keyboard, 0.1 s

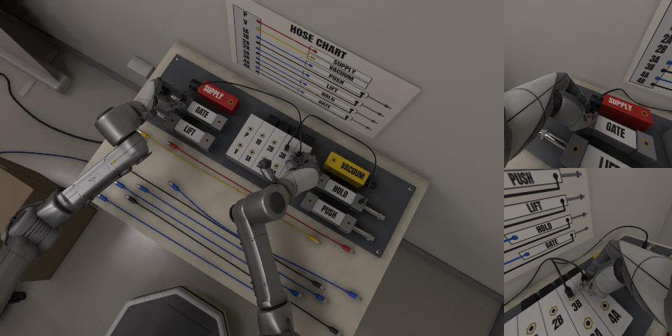R 130 1014 276, -4 75 66, 100 -1 7, 0, tips 17 39 134, 18 62 136, 7 49 68, -11 46 60. L -199 1020 445, 65 75 10, 16 0 -99, 1, tips 16 -38 135, 18 -61 136, 7 -49 67, -11 -47 60. Base. Camera 1087, 0 97 23, 100 0 0

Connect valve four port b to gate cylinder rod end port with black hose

-
